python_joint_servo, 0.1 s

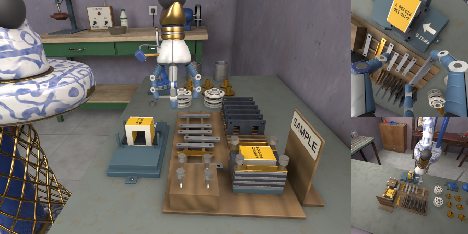R joints 7 34 13 113 -25 37 -67, 484 -7 113, 1 -13 -99, -3 99 -13, 99, tips 0 -53 147, 54 26 147, -54 27 147. Torso joints 576. Base. Camera 541 -579 355, -9 88 -47, 100 8 -3
arm.servo_j([0.120, 0.585, 0.220, 1.979, -0.435, 0.638, -1.177])
arm.gripper.move(0.099)
arm.move_thumb(0.000, -0.053, 0.147)
arm.move_index(0.054, 0.026, 0.147)
arm.move_middle(-0.054, 0.027, 0.147)
torso.move(0.576)
base.move(0.000, 0.000, 0.000)

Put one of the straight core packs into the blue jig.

arm.servo_j([0.331, 0.549, 0.277, 2.064, -0.379, 0.566, -1.379])
arm.gripper.move(0.084)
arm.move_index(0.043, 0.024, 0.147)
arm.move_middle(-0.043, 0.025, 0.147)
